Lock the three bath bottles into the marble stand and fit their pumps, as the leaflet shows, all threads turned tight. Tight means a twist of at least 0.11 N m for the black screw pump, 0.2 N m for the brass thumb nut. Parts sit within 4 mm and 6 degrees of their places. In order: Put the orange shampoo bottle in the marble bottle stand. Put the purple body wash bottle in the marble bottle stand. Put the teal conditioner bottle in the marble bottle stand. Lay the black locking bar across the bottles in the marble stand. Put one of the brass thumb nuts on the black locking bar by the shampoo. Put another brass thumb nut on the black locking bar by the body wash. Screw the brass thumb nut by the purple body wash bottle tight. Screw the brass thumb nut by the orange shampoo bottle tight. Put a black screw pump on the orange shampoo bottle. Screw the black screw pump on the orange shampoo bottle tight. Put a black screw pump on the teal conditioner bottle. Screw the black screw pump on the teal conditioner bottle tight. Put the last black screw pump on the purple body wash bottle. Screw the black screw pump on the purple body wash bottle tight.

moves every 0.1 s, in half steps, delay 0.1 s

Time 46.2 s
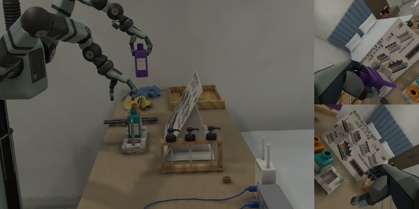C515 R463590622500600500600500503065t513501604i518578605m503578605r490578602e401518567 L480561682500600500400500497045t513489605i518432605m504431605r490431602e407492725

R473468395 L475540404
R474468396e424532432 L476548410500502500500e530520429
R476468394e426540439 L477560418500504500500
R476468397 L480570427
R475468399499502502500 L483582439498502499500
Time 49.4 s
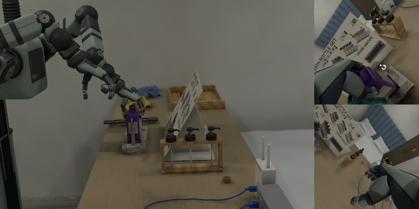C515 R451573564500600500600500502065t513501604i518578605m503578605r490578602e366534543 L471617645499600501400499503045t513489605i518431605m503431605r490431602e428521691

L497514503
L496516502
L497514503
L497514503
L497514503
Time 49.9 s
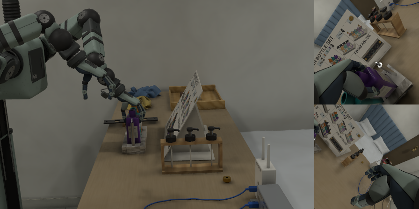C515 R451573564500600501600500502065t513501604i518578605m503578605r490578602e366534543 L471621645499600501400499503045t513489605i518431605m503431605r490431602e429524690

hold
L499500502
hold
hold
R497498503
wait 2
L497500503t501475494i499515498m501507499r500503500
Lt499500500i500501500m500501500r500501500
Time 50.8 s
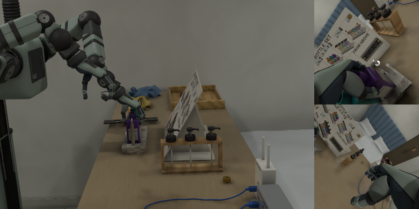C515 R451573564500600500600500502065t513501604i518578605m503578605r490578602e366534543 L471623645500600501400499503046t513490605i517431605m503431605r490431602e430525689

Lt500501500i500499500m500499500r500499500
hold
Lt500499500i500499500m500499500r500498500
Lt500499500i500499500m500499500
Lt500503499i500495500m500495500r500495500
Lt500507499i500492500m500492500r500494500
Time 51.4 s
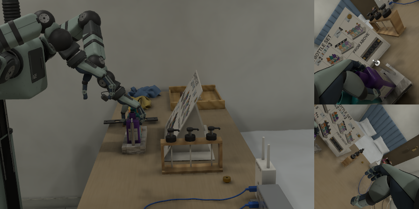C515 R451573564500600500600500502065t513501604i518578605m503578605r490578602e366534543 L471623645499600501400499503052t513492604i517428605m503428605r489428602e430525689

Lt500505500i500494500m500494500r500496500
Lt500501500i500499500m500499500r500499500
Lt500498501i500503500m500502500r500501500
Lt500497500m500503500r500502500
Li500503500m500503500r500503500
L499488502i500503500m500503500r500502500
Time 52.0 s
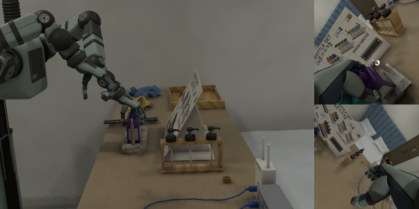C515 R451573564500600500600500502065t513501604i518578605m503578605r490578602e366534543 L471623645499600501400499503057t513495604i517425605m503425605r489425602e430525689

L499472502
L499450502
L497430503
L497428503
L499442502
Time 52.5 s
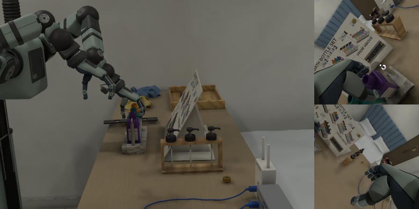C515 R451573564500600500600500502065t513501604i518578605m503578605r490578602e366534543 L471612645500600501400500503054t513494604i517427605m503427606r489427602e426517692

L499464502
L499484502
hold
hold
hold
